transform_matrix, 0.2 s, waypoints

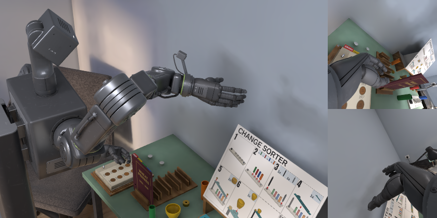R 509 -284 1395, 96 9 -27, 11 -99 5, 81, tips 13 -10 103, 18 89 104, 3 90 105, -11 90 102, -24 88 86. L 355 186 847, 12 -99 -6, -93 -13 33, 15, tips 12 -26 105, 20 -53 106, 6 -53 105, -9 -34 55, -18 -33 50. Base. Camera -261 -1368 2208, 38 74 -56, 89 -46 -2
right matrix: 0.268 0.105 0.958 0.509 0.075 -0.993 0.088 -0.284 0.961 0.048 -0.274 1.395; gripper: 0.081; thumb: 0.013 -0.010 0.103; index: 0.018 0.089 0.104; middle: 0.003 0.090 0.105; ring: -0.011 0.090 0.102; little: -0.024 0.088 0.086
left matrix: 0.336 -0.935 0.118 0.355 -0.016 -0.130 -0.991 0.186 0.942 0.331 -0.059 0.847; gripper: 0.015; thumb: 0.012 -0.026 0.105; index: 0.020 -0.053 0.106; middle: 0.006 -0.053 0.105; ring: -0.009 -0.034 0.055; little: -0.018 -0.033 0.050
base: 0.000 0.000 0.000

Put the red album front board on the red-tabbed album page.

right matrix: 0.267 0.105 0.958 0.508 0.075 -0.993 0.088 -0.284 0.961 0.048 -0.273 1.395
left matrix: 0.152 -0.981 0.121 0.356 -0.049 -0.130 -0.990 0.168 0.987 0.144 -0.068 0.844; gripper: 0.014; little: -0.017 -0.033 0.050
base: 0.001 0.000 -0.001
